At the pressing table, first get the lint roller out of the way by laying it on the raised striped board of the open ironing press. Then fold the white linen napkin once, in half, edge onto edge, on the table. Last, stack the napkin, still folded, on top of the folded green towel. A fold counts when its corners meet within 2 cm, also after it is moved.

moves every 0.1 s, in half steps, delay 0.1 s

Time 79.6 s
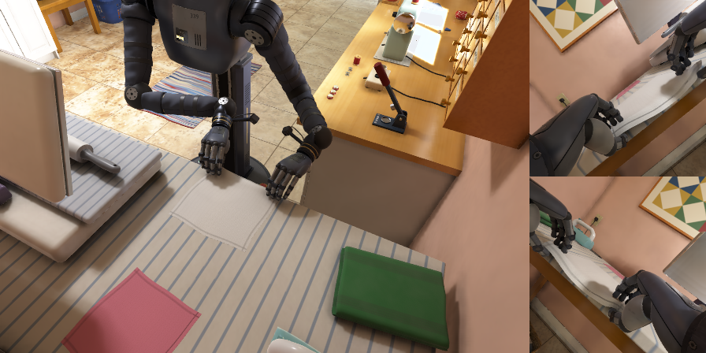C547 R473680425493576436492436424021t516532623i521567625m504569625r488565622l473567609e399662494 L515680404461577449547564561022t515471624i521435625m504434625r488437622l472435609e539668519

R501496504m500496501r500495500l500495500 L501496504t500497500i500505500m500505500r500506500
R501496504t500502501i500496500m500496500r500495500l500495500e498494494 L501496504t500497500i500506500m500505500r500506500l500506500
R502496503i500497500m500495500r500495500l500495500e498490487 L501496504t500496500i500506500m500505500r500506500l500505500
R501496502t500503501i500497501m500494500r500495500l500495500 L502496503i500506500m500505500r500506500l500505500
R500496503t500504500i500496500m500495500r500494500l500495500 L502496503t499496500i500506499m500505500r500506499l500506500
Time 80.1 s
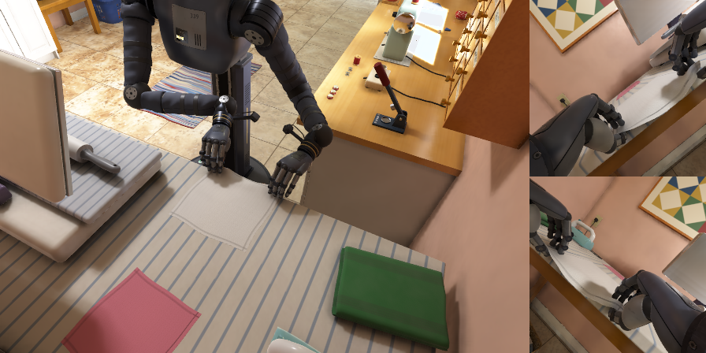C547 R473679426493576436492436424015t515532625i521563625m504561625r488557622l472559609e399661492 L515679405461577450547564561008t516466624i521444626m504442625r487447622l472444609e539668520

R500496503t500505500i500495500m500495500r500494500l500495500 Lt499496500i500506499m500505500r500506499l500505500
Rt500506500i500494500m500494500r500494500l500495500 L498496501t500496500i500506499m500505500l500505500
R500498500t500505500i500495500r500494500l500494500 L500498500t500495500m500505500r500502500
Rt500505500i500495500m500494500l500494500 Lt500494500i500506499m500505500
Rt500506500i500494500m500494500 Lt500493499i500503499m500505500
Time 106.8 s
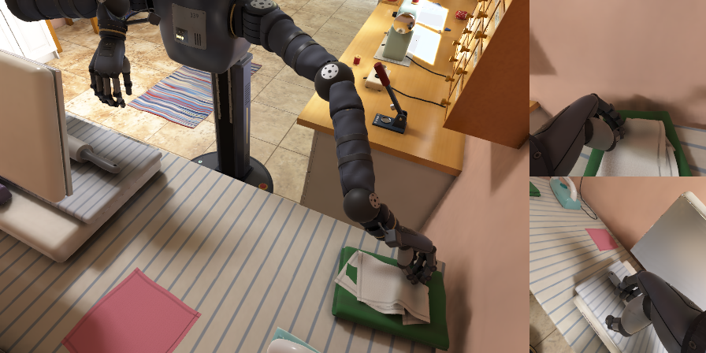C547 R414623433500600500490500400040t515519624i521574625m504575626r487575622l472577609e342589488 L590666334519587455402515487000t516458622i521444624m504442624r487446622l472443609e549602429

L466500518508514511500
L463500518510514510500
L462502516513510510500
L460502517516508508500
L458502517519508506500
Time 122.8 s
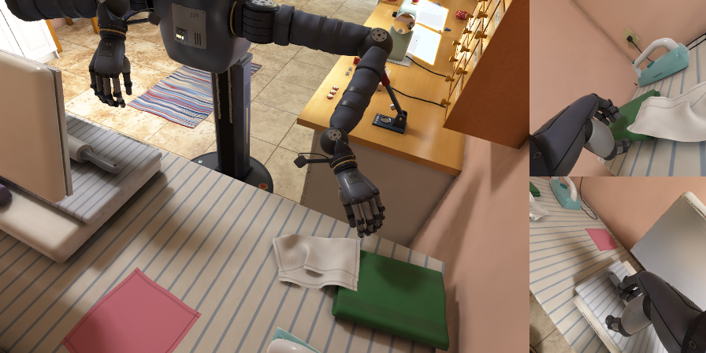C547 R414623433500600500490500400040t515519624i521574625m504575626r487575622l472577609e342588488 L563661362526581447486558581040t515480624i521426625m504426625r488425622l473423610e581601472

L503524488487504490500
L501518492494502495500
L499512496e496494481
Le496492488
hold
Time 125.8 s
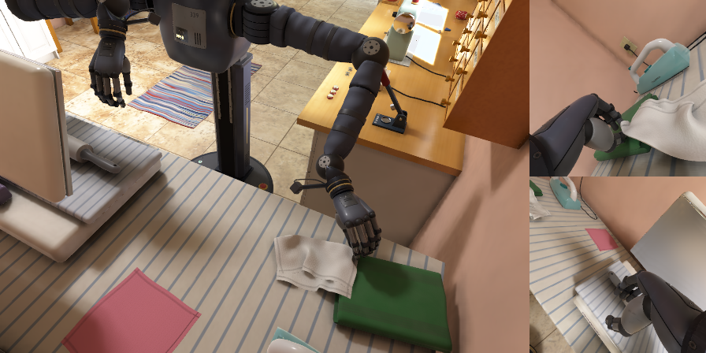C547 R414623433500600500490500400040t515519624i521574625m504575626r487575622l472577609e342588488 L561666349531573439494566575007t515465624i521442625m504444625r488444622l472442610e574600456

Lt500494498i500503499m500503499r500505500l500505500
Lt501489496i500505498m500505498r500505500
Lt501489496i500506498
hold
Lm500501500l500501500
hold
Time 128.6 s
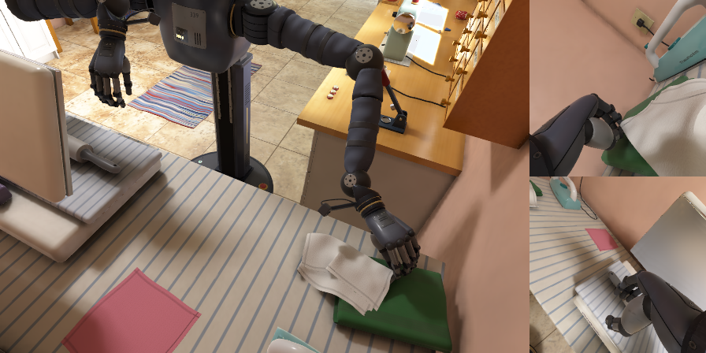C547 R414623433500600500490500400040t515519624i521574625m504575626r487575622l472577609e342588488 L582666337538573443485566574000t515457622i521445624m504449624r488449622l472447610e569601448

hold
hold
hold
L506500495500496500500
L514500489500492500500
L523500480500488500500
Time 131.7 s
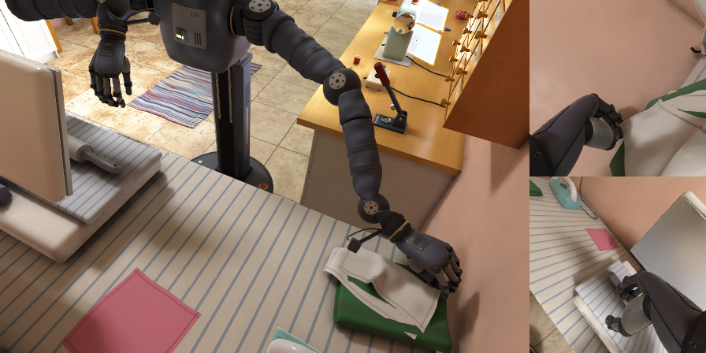C547 R414623433500600500490500400040t515519624i521574625m504575626r487575622l472577609e342588488 L604666329555570455464568564000t515457622i521445624m504449624r488449622l472447610e555609435

L503500508
hold
hold
L501498502
L501496502t501499500i499502500m500498501r500498500l500498500
Lt500506501i500497500m500493501r500492500l499493500
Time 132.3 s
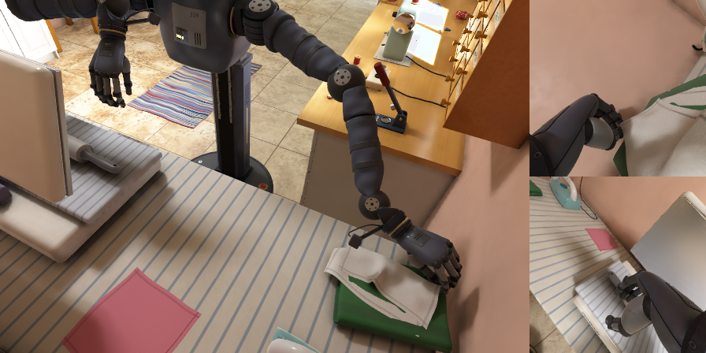C547 R414623433500600500490500400040t515519624i521574625m504575626r487575622l472577609e342588488 L604666330555570455464568564000t515457622i521445624m504449624r488449622l472447610e557608436

L500496500t500510502i500494500m500491501l500492500
L502494503t500514502i500491500m500489501r500488500l500489500
L506494508t500508502i500494501m500495501r500494500l500493500
L511494514t500506501i500495501m500495501r500493500l501493500
L513492518m500497500
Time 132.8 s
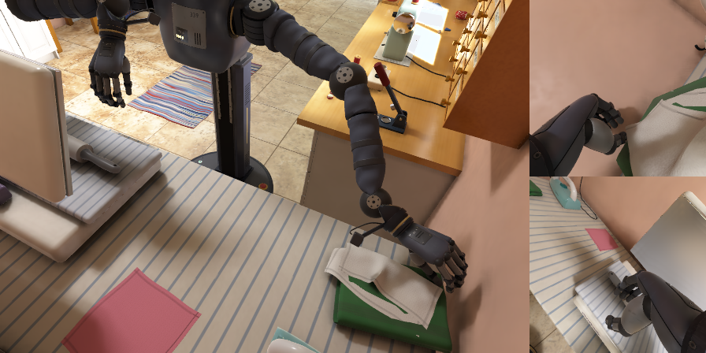C547 R414623433500600500490500400040t515519624i521574625m504575625r487575622l472577609e342588488 L605665331555571455464568564017t515469624i521437625m504437625r488437622l472436610e558608437

L510486517
L504480515501500502500
L494466522504500505500
L485454534506500508500
L470448547510498513500
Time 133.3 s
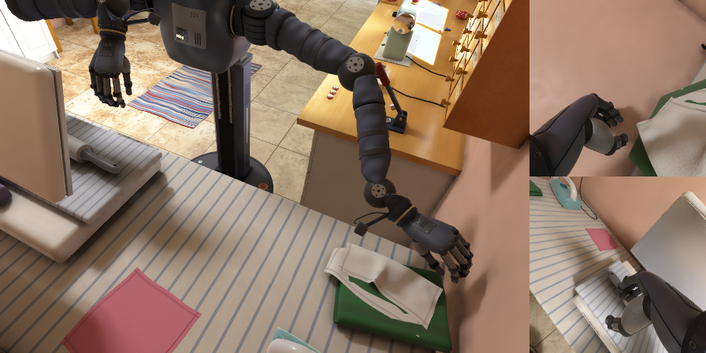C547 R414623433500600500490500400040t515519624i521574625m504575626r487575622l472577609e342588488 L606660336554572456463567565022t515471624i521435626m504434625r488434622l473432610e565603443

L455452556514498519500t500499500i500501500m500501500r500501500l500501500
L439460558516496525500
L430468557519494528500
L425478556518494531500
L422484556520494533500
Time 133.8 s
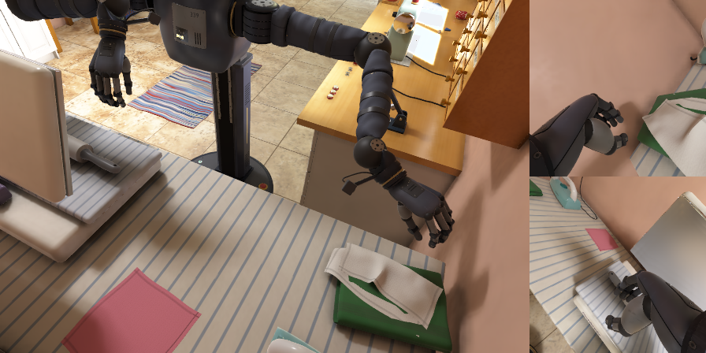C547 R414623433500600500490500400040t515519624i521574625m504575626r487575622l472577609e342588488 L591648352538587469448548571020t515470625i521436626m504435625r488435622l473433610e577598463

L421488554518492531500e508506524
L426488551517492530500e504510515
L445492536514494522500
L465496524509496516500
L484500512
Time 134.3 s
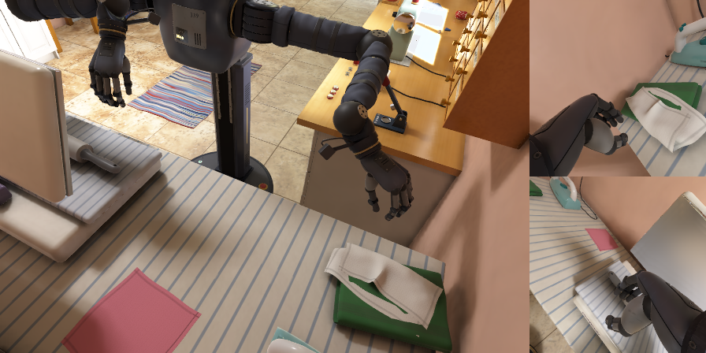C547 R414623433500600500490500400040t515519624i521574625m504575626r487575622l472577609e342588488 L573645365517597482436525573020t515470625i521436626m504435625r488435622l473433610e579600467

L495500504
hold
hold
L505502486499504498500t500497499i500502499m500501499r500503500l500503500
L508508471495508496500t501487496i500507498m500503499
L516514448491512494500t500495499i500503500m500501500
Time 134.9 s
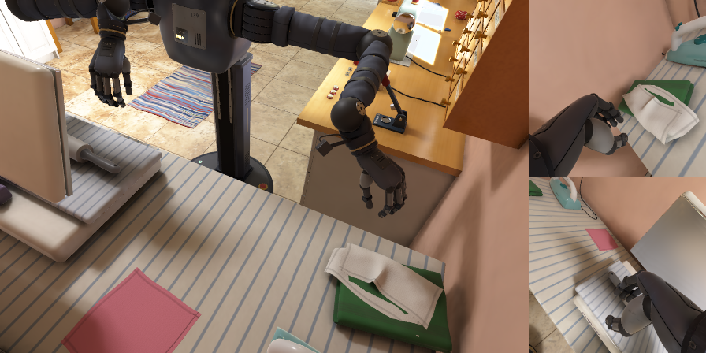C547 R414623434500600500490500400040t515519624i521574625m504575626r487575622l472577609e342588488 L571646364515598483436522574018t515469624i521437625m504436625r488436622l473435610e578599466

L522520429487518492500t501486496i500507498m500504499
L526522418483520490500t502479491i499512496m501506498
L528524414482522489500t500503501i499500500m501500500
L530524413482522489500t499513504i500494502m500499501
L530524413482522489500
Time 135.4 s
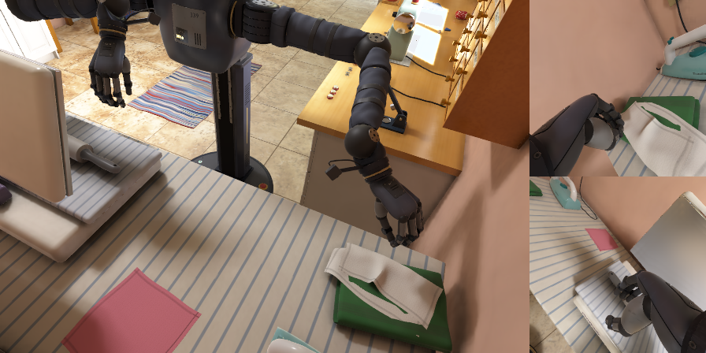C547 R414623433500600500490500400040t515519624i521574625m504575626r487575622l472577609e342588488 L578651343518593468452537580000t516457621i520443624m505440624r488438622l473436610e573598455

L526526418483520490500
L524528425486516491500
L518534441490512493500
L513536458
L508528474497502500500
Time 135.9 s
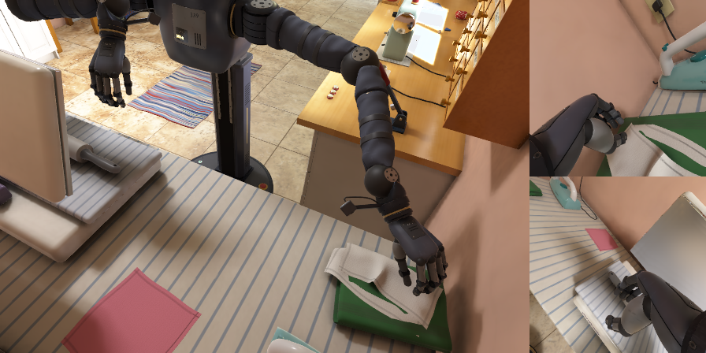C547 R414623433500600500490500400040t515519624i521574625m504575626r487575622l472577609e342588488 L584660323519587455467549581014t515468624i521439625m504439625r488438622l473436610e561603439

L504518485
hold
hold
hold
hold
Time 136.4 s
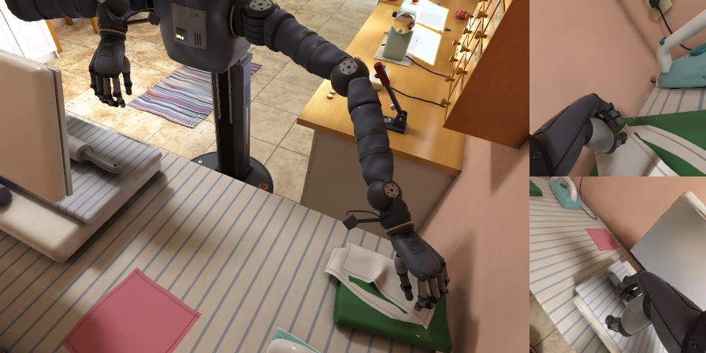C547 R414623433500600500490500400040t515519624i521574625m504575626r487575622l472577609e342588488 L585663321519587454467550580014t515468624i521439625m504439625r488438622l473436610e558605436

hold
L502506499
L503514498
L502520496
L502520496
L500514497
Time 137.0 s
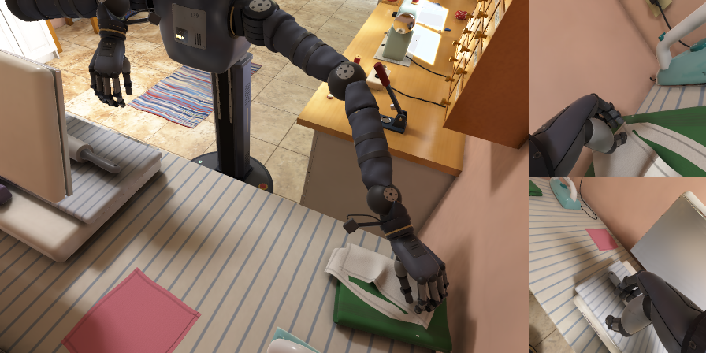C547 R414623433500600500490500400040t515519624i521574625m504575626r487575622l472577609e342588488 L586667320519587454467550580014t515468624i521439625m504439625r488438622l473436610e555608435

L499506498
L492502493
L486500488
L481502484
L481502484t500501501e478498484
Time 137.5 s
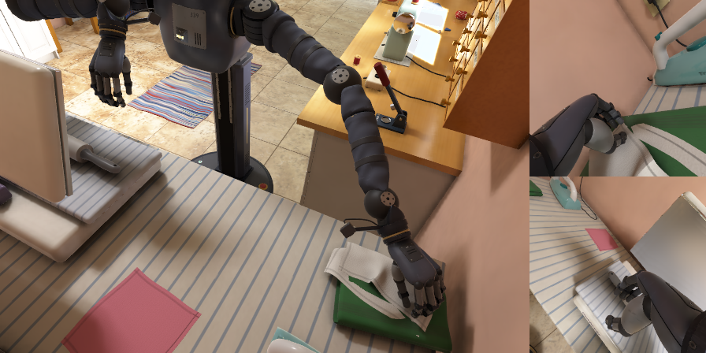C547 R414623433500600500490500400040t515519624i521574625m504575626r487575622l472577609e342588488 L583667318519587454467550580013t515467624i521439625m504439625r488438622l473436610e553609433

L482500486
L487498490
L494492495
L497480500t501505500i500497500m500497500r500497500l500497500
L499462508
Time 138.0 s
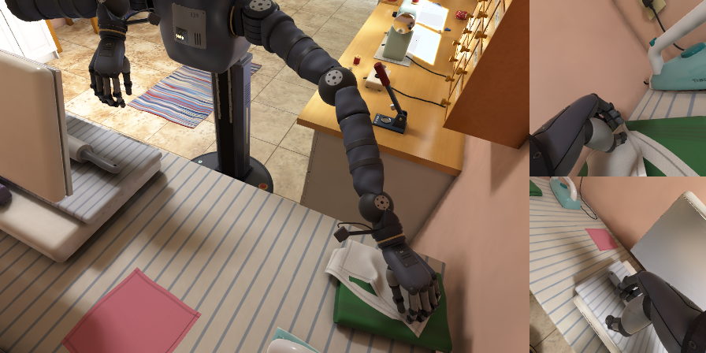C547 R414623433500600500490500400040t515519624i521574625m504575626r487575622l472577609e342588488 L580665315519587454467550580015t515468625i521438625m504438625r488437622l473436610e551607431

L492448519t500503499r500498500
L476454541504500502500
L461468562510500503500
L454480572511500504500
L452484576508500504500
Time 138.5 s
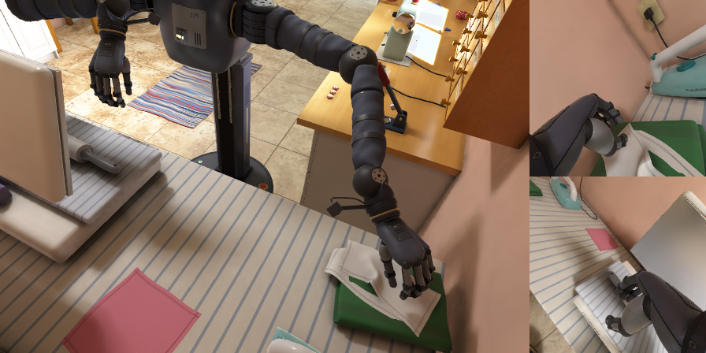C547 R414623433500600500490500400040t515519624i521574625m504575626r487575622l472577609e342588488 L574656326518589457466546582021t515471624i521436625m504436625r488435622l473433610e562599441

L456490571507500502500
L462496563
L473500548
L482502533
L490502517
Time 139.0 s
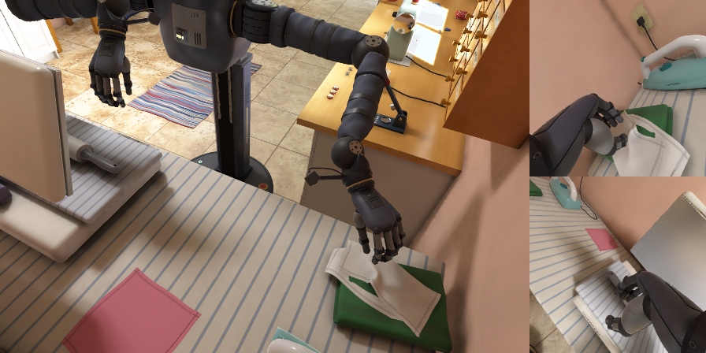C547 R414623434500600500490500400040t515519624i521574625m504575626r487575622l472577609e342588488 L564654343517590461466543584021t515471624i521436625m504436625r488435622l473433610e574599456

hold
hold
hold
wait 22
L501504494500510500500t500504500i500495500m500495500r500495500l500495500e502500503
L502508489500522500500e502500503
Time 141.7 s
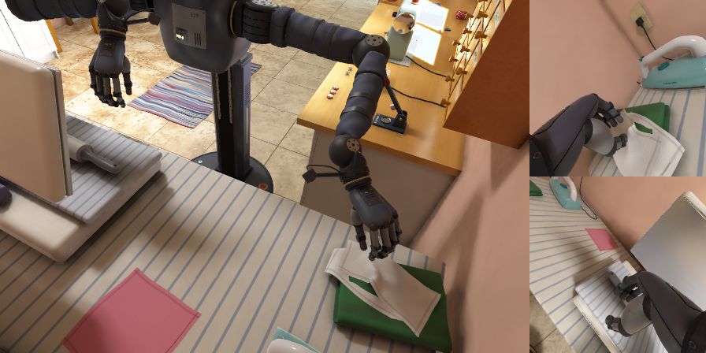C547 R414623433500600500490500400040t515519624i521574625m504575626r487575622l472577609e342588488 L563654343516591461467542584021t515471624i521436625m504436625r488435622l473433610e574599456

L504516482500534500500e501496502
L504520479498540501500e498504497
L504516482498532501500e498504494
L503508488498522501500e495504494
L501504492500518500500e497500492
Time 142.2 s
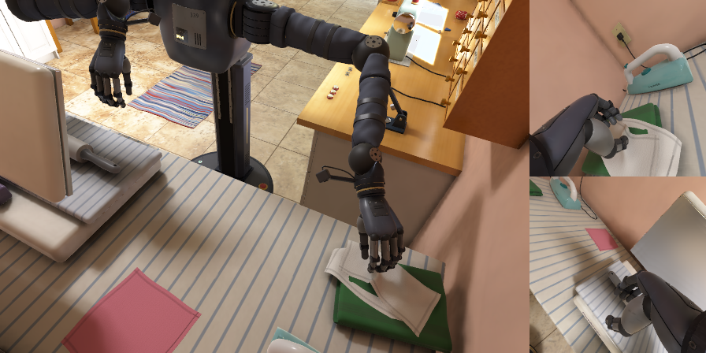C547 R414623433500600500490500400040t515519624i521574625m504575625r487575622l472577609e342589488 L564658339505590458490543590029t515475624i521431625m504431625r488430622l473428610e574599456

L502506493500516500500e494502492
L501506492500514500500e493502490
L503508490499514498500e492504489
L503510490497514500500
L503514490497514500500e498568507
